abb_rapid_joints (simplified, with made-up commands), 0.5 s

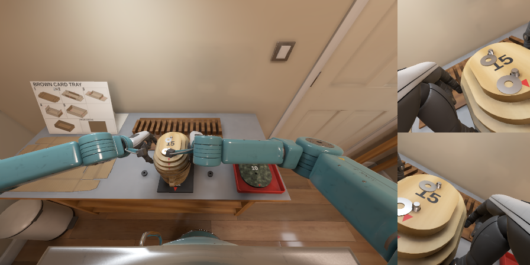R joints 64 16 -83 117 22 -94 101, 418 33 176, 5 25 -97, 100 -9 3, 39, tips 5 10 124, 13 85 125, 7 44 72. L joints 53 61 -70 133 31 -65 85, 420 176 174, 3 -30 -95, -100 -5 -2, 46, tips 7 -6 124, 12 -90 125, 6 -43 72. Torso joints 368. Base. Head 0 49. Camera 127 0 622, 66 0 -75, 0 -100 0
T_ROB_R: MoveAbsJ [63.7,16.2,-82.8,116.8,21.6,-93.9,100.6], v10, fine, tool0;
T_ROB_R: g_MoveTo 39.2;
T_ROB_R: Set_thumb [5.4,10.1,123.7];
T_ROB_R: Set_index [12.5,84.6,124.8];
T_ROB_R: Set_middle [6.5,43.8,72.4];
T_ROB_L: MoveAbsJ [53.3,61.3,-69.9,133.4,30.7,-65.5,84.7], v10, fine, tool0;
T_ROB_L: g_MoveTo 46.0;
T_ROB_L: Set_thumb [6.8,-5.7,123.7];
T_ROB_L: Set_index [11.9,-89.9,124.7];
T_ROB_L: Set_middle [6.4,-43.5,72.2];
Set_torso [368.1];
Set_base [0.0,0.0,0.0];
Set_head [0.0,48.7];

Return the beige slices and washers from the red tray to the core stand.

T_ROB_R: MoveAbsJ [62.8,15.9,-83.4,115.7,20.5,-91.5,100.6], v20, fine, tool0;
T_ROB_R: g_MoveTo 37.5;
T_ROB_R: Set_thumb [15.4,11.1,124.7];
T_ROB_R: Set_index [15.8,83.3,125.5];
T_ROB_R: Set_middle [6.5,43.8,73.1];
T_ROB_L: MoveAbsJ [52.0,60.7,-70.3,132.6,29.5,-63.4,84.7], v20, fine, tool0;
T_ROB_L: g_MoveTo 43.4;
T_ROB_L: Set_thumb [15.5,-6.7,124.5];
T_ROB_L: Set_index [15.1,-86.8,125.6];
T_ROB_L: Set_middle [6.4,-43.5,72.1];
Set_base [-0.2,0.0,0.0];
